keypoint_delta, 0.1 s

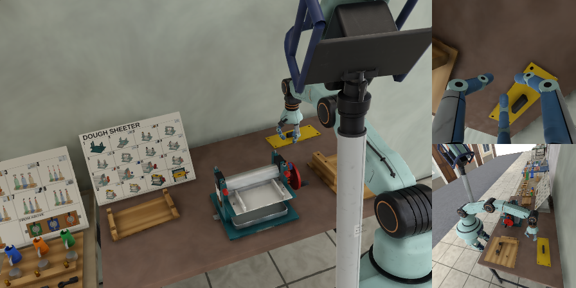R 255 896 1304, 0 100 0, -36 0 93, 43, tips 0 -30 147, 26 15 147, -25 15 147. Base. Camera 978, -5 57 82, 100 10 0

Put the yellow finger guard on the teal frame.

R500500500500500500500500500i500500501m500500500 B504498500
